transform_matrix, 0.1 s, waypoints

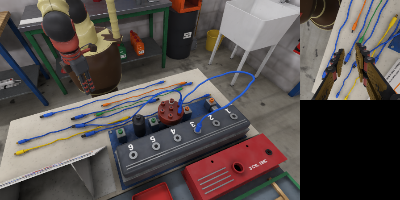R 466 145 180, -11 -7 -99, 65 75 -12, 26. Base. Camera 949 444 659, -65 -3 -76, -2 100 -2
matrix: -0.749 0.653 -0.110 0.466 0.661 0.747 -0.068 0.145 0.038 -0.124 -0.992 0.180; gripper: 0.026
base: 0.000 0.000 0.000

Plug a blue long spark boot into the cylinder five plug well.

matrix: -0.518 0.846 -0.122 0.511 0.855 0.516 -0.056 0.125 0.016 -0.133 -0.991 0.168
base: 0.001 0.000 0.000
